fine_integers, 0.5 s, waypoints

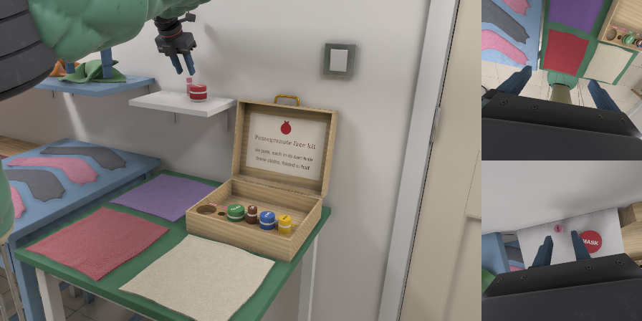R 930 142 1137, 46 -1 -89, 0 -100 1, 36. L 565 159 1184, 1 0 -100, 1 -100 0, 110. Base. Camera -117 -612 1337, 82 44 -37, 47 -88 1
93031,14245,113677,30464,32,7354,3636,56533,15857,118371,-31404,-140,-85,11000,0,0,0

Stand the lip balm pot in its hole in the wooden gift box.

94983,14836,113277,30474,78,7442,3636,56561,15860,118361,-31402,-1,-13,11000,-2,2,2
